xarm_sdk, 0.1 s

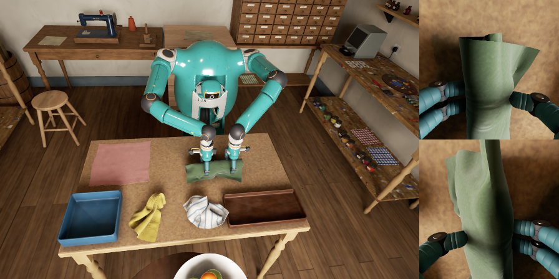R 507 -63 48, 0 0 -100, -100 0 0, 48, tips 0 -33 131, 12 32 132, -12 32 132. L 504 64 47, 0 -2 -100, 100 1 0, 45, tips 0 32 130, 12 -31 132, -12 -31 132. Base. Camera 1289 -209 1000, -71 14 -69, 13 99 7
right.set_servo_cartesian([506.6, -62.9, 47.7, -180.0, 0.3, -90.2])
right.set_gripper_position(321)
right.move_thumb(0.0, -32.8, 130.6)
right.move_index(11.5, 32.0, 132.4)
right.move_middle(-11.5, 31.8, 132.3)
left.set_servo_cartesian([503.9, 64.4, 47.2, -179.8, 1.0, 90.4])
left.set_gripper_position(304)
left.move_thumb(0.0, 31.6, 130.1)
left.move_index(11.5, -30.5, 131.7)
left.move_middle(-11.5, -30.7, 131.9)
base.move(0.0, 0.0, 0.0)

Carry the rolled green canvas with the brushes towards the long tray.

right.set_servo_cartesian([506.7, -62.0, 47.9, -179.9, 0.2, -90.3])
right.set_gripper_position(223)
right.move_thumb(0.0, -28.0, 128.8)
right.move_index(11.5, 28.2, 131.5)
right.move_middle(-11.5, 28.2, 131.6)
left.set_servo_cartesian([503.9, 64.9, 47.3, -179.8, 1.0, 90.4])
left.set_gripper_position(207)
left.move_thumb(0.0, 27.9, 128.8)
left.move_index(11.5, -28.2, 131.1)
left.move_middle(-11.5, -28.0, 131.2)
base.move(0.5, 3.2, 0.0)
